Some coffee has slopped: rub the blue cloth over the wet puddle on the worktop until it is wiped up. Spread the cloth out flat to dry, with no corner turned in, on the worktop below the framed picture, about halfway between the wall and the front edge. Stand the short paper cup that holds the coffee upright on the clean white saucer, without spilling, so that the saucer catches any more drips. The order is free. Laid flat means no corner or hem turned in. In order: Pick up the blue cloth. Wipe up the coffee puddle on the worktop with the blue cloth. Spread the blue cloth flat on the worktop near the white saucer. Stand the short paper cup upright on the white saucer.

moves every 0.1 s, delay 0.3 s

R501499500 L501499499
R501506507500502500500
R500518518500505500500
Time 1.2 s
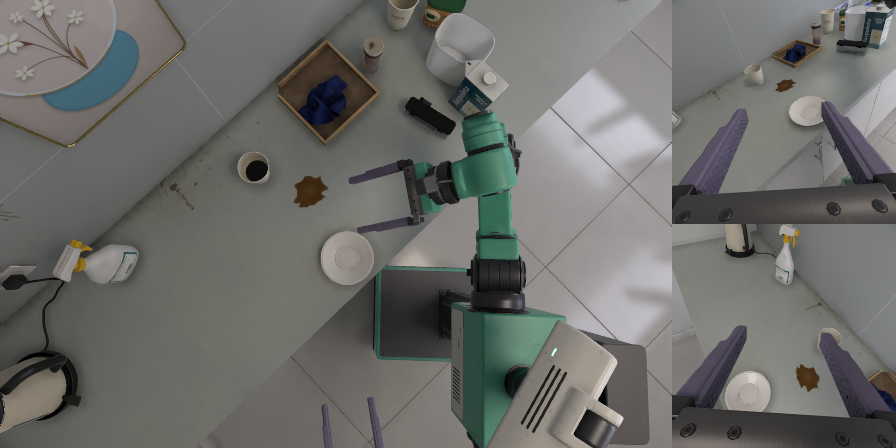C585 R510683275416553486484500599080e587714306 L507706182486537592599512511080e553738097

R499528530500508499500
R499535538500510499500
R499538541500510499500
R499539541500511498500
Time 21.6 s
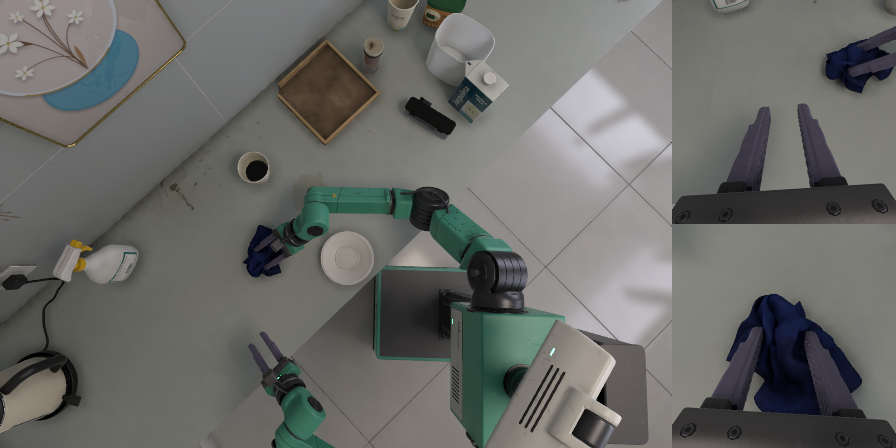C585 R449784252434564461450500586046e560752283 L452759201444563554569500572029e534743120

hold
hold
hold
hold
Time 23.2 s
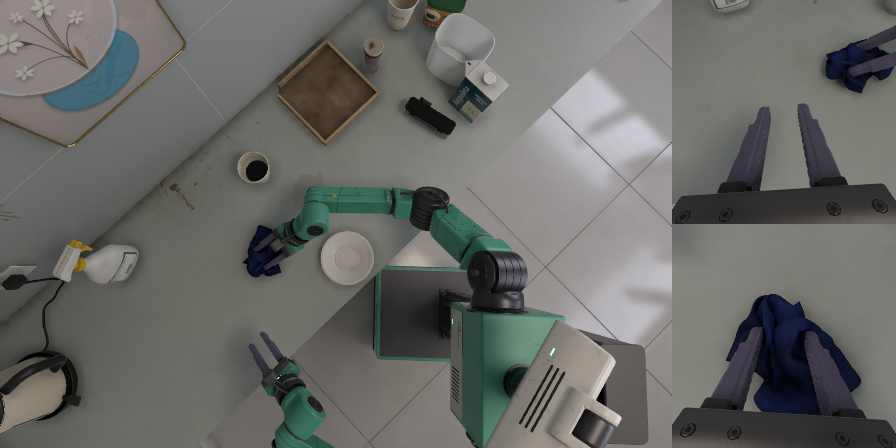C585 R449783252434564461450500586046e560751283 L452759201444563554569500572029e534743120

hold
hold
hold
hold
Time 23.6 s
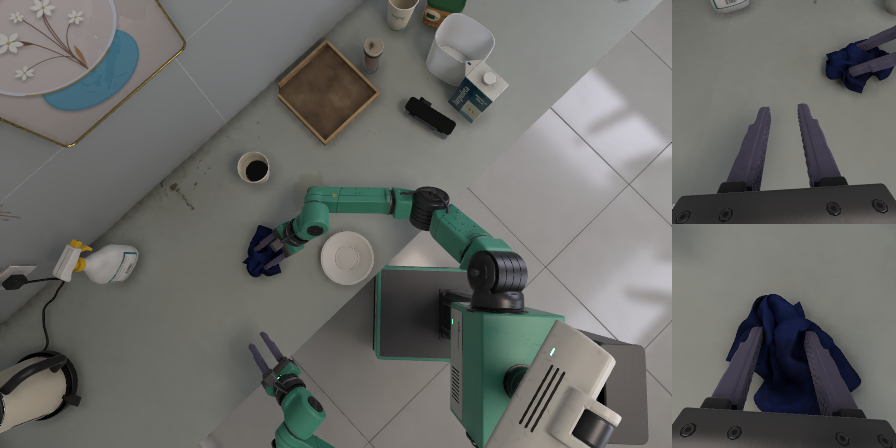C585 R449783252434564461450500586046e560751283 L452759201444563554569500572029e534743120

hold
hold
hold
hold
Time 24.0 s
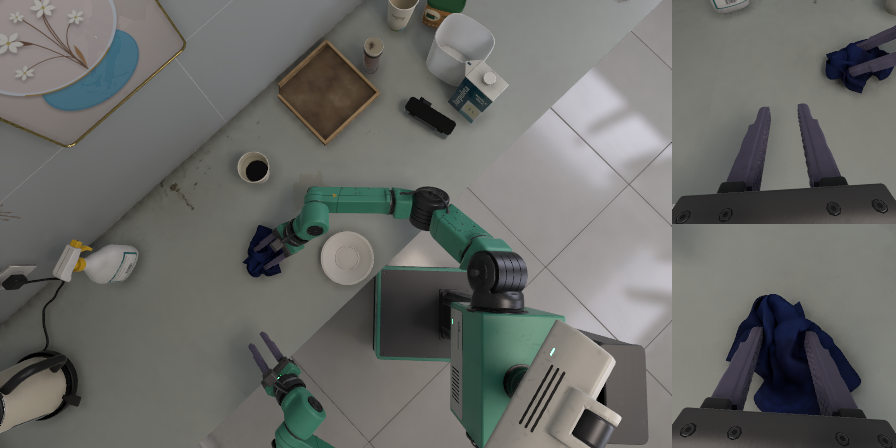C585 R449783252434564461450500586046e560751283 L452759201444563554569500572029e534743120

hold
hold
hold
hold
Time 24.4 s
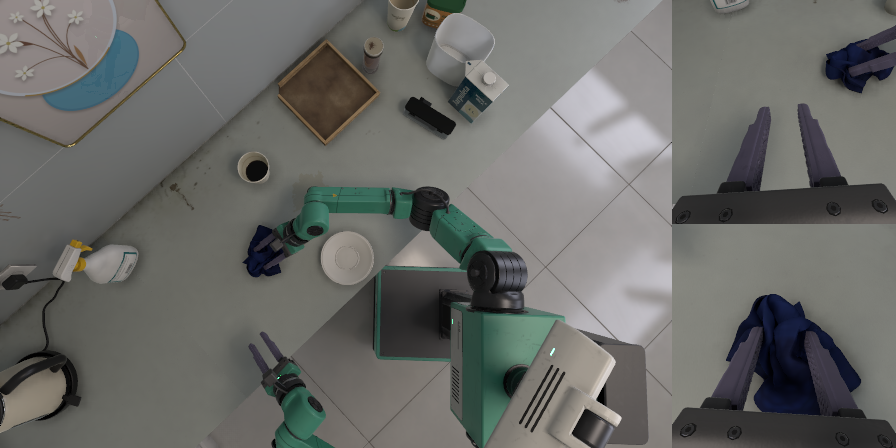C585 R449783252434564461450500586046e560751283 L452759201444563554569500572029e534743120

hold
hold
hold
hold
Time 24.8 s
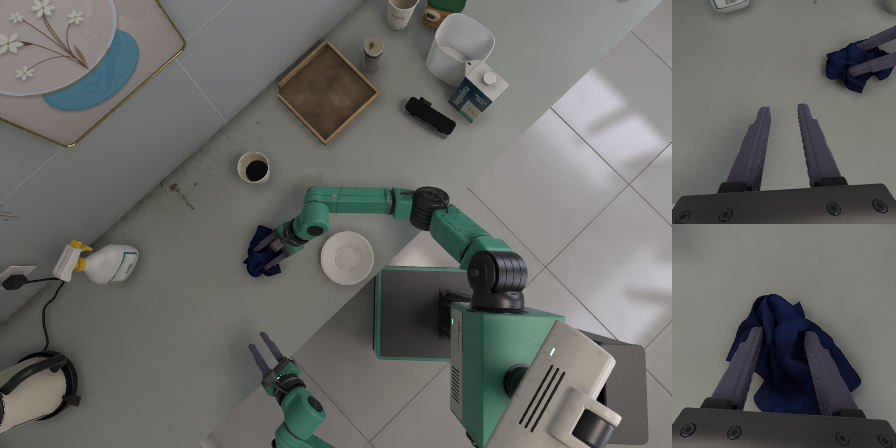C585 R449783252434564461450500586046e560751283 L452759201444563554569500572029e534743120

hold
hold
hold
hold
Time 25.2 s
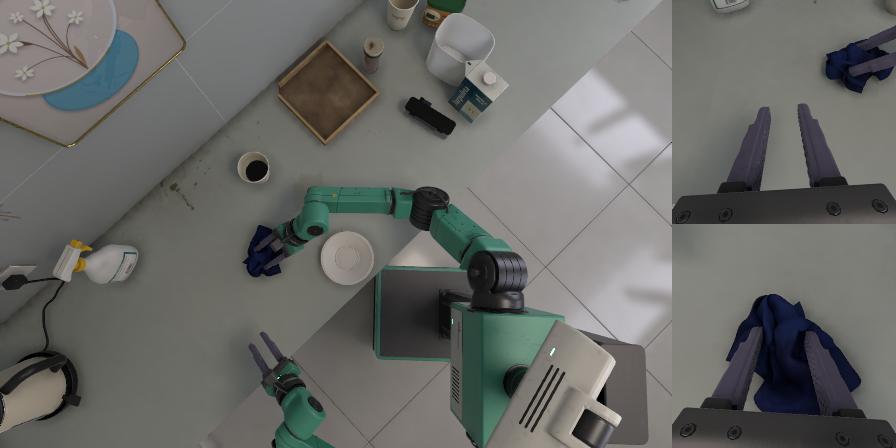C585 R449783252434564461450500586046e560751283 L452759201444563554569500572029e534743120

hold
hold
hold
hold
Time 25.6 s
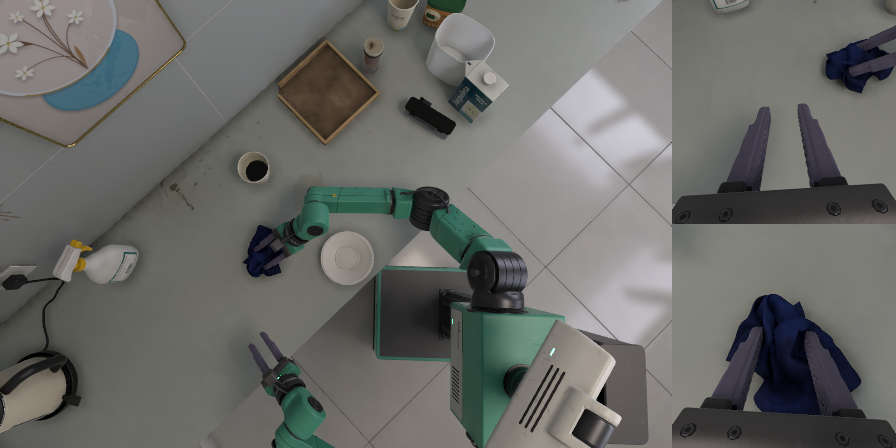C585 R449783252434564461450500586046e560751283 L452759201444563554569500572029e534743120

hold
R503491501
R507476503
R517466509500503500496
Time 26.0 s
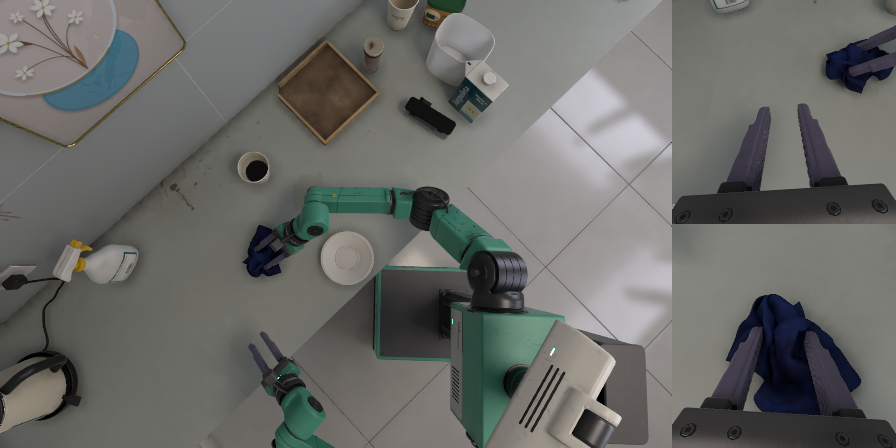C585 R449783252434564461450500586046e560751283 L452759201444563554569500572029e534743120

R530467517500508500500e526489521
R540474523500512500500e539488524
R546482527500515500496e547484523
R545489525500515499500e546484518
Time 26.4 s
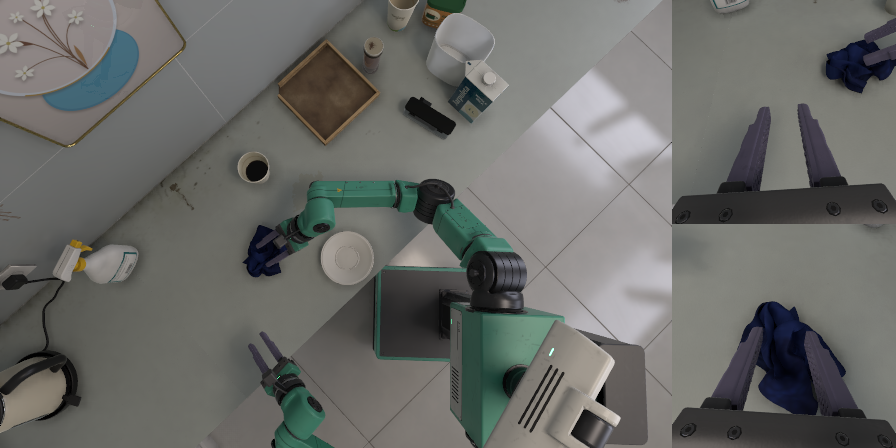C585 R456772256432564465455500589041e567748289 L451759201444563554569500572029e534742120

R538492520500512499496e539489509
R525495514500508499500
R512497507500504500497
R503499502500502500500
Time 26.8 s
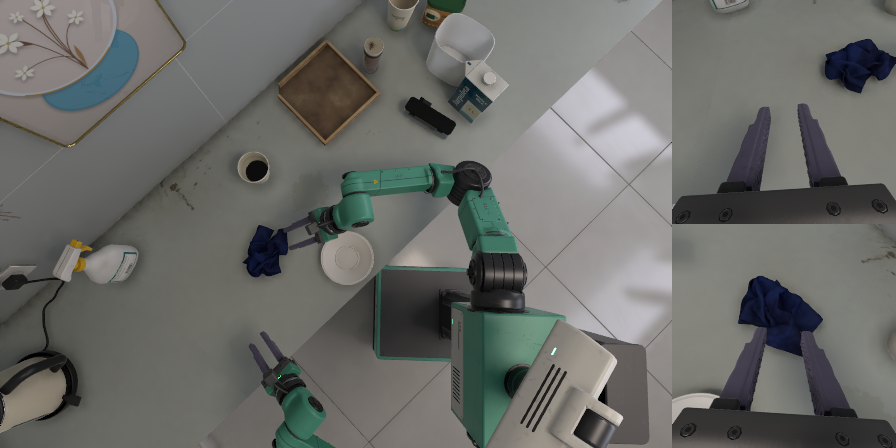C585 R474766266426564480473500596033e586742297 L452759201444563554569500572029e534742120

hold
hold
R498503500 L504505512501504500500
R495507501 L507511525501508501500
